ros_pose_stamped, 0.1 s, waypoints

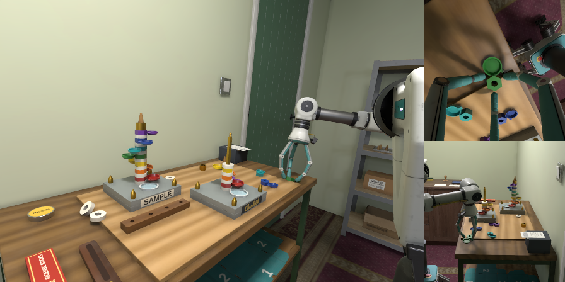R 352 -380 26, 3 24 -97, -40 89 21, 43, tips 0 -29 200, 24 14 200, -24 14 200. Base. Camera 153 497 310, 55 -81 -18, -82 -57 7
pose: {position: {x: 0.3524, y: -0.3805, z: 0.0261}, orientation: {x: -0.199, y: 0.973, z: 0.115, w: 0.037}}
gripper: {position: 0.0435}
thumb: {thumb_x: 0.0000, thumb_y: -0.0285, thumb_z: 0.1998}
index: {index_x: 0.0242, index_y: 0.0138, index_z: 0.1995}
middle: {middle_x: -0.0242, middle_y: 0.0140, middle_z: 0.1999}
base: {forward: 0.0000, left: 0.0000, turn_left: 0.000}

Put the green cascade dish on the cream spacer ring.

pose: {position: {x: 0.3522, y: -0.3804, z: 0.0257}, orientation: {x: -0.199, y: 0.973, z: 0.115, w: 0.037}}
gripper: {position: 0.0358}
thumb: {thumb_x: 0.0000, thumb_y: -0.0220, thumb_z: 0.1998}
index: {index_x: 0.0192, index_y: 0.0113, index_z: 0.1995}
middle: {middle_x: -0.0187, middle_y: 0.0105, middle_z: 0.1999}
